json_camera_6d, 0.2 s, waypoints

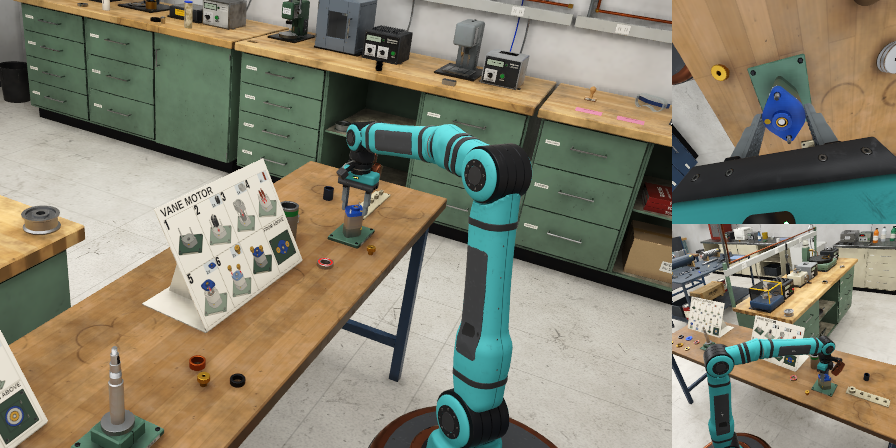R 56 -46 1997, -11 89 44, -89 -28 35, 57. Camera 924, 11 -89 -44
{"arm": {"position": [0.056, -0.046, 1.997], "rotation": [-0.434, 0.354, -0.829, -0.895, -0.277, 0.350], "gripper": 0.057}}

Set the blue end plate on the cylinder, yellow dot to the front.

{"arm": {"position": [0.056, -0.046, 1.997], "rotation": [-0.427, 0.363, -0.828, -0.898, -0.275, 0.343], "gripper": 0.068}}
